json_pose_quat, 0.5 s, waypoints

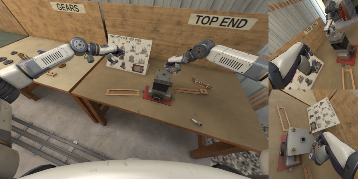R 617 -234 216, 0 -1 -100, 78 62 -1, 2, tips 18 35 106, 19 58 108, 7 45 63, -10 42 56, -22 41 51. L 639 85 292, 22 -45 -87, -39 77 -50, 10, tips 18 -29 106, 18 -65 108, 6 -44 74, -10 -40 66, -21 -39 59. Base. Head 0 50. Camera 127 1 633, 64 0 -77, 0 -100 0
{"right": {"position": [0.617, -0.234, 0.216], "rotation": [0.000, -0.434, -0.901, 0.003], "gripper": 0.002, "thumb": [0.018, 0.035, 0.106], "index": [0.019, 0.058, 0.108], "middle": [0.007, 0.045, 0.063], "ring": [-0.010, 0.042, 0.056], "little": [-0.022, 0.041, 0.051]}, "left": {"position": [0.639, 0.085, 0.292], "rotation": [0.059, -0.222, 0.940, -0.252], "gripper": 0.010, "thumb": [0.018, -0.029, 0.106], "index": [0.018, -0.065, 0.108], "middle": [0.006, -0.044, 0.074], "ring": [-0.010, -0.040, 0.066], "little": [-0.021, -0.039, 0.059]}, "base": [0.000, 0.000, 0.000], "head": [-0.001, 0.879]}

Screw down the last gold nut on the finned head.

{"right": {"position": [0.613, -0.236, 0.214], "rotation": [0.000, -0.786, -0.619, 0.005], "gripper": 0.000, "thumb": [0.018, 0.040, 0.103], "index": [0.019, 0.050, 0.104], "little": [-0.021, 0.042, 0.050]}, "left": {"position": [0.639, 0.084, 0.292], "rotation": [0.060, -0.222, 0.940, -0.251]}, "head": [-0.002, 0.879]}
